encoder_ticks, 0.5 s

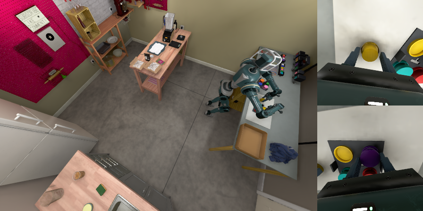R joints 76 67 -85 109 -98 83 -132, 420 -320 51, 1 0 -100, -10 -99 0, 54. L joints 73 -4 -82 74 72 -93 66, 432 -99 40, -1 -1 -100, -17 -99 1, 59. Torso joints 402. Base. Camera -783 -1209 1476, -15 39 -91, 96 28 -4
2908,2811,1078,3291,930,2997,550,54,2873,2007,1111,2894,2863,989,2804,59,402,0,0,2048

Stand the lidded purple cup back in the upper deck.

2906,2812,1077,3292,928,2994,551,69,2873,2007,1112,2895,2863,990,2805,39,402,0,0,2048
